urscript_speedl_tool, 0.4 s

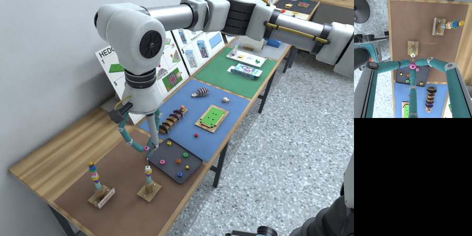R -61 472 405, 0 100 0, -50 0 87, 13, tips 0 -13 199, 11 6 199, -11 7 199. Camera 671, 2 67 74, 100 -4 0

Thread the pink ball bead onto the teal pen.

speedl(in_tool([0.000, 0.000, 0.020, 0.00, 0.00, 0.00]), a=5)
rq_move(255)
set_thumb([0.000, 0.002, -0.001])
set_index([0.000, 0.000, 0.000])
set_middle([-0.001, -0.003, 0.001])
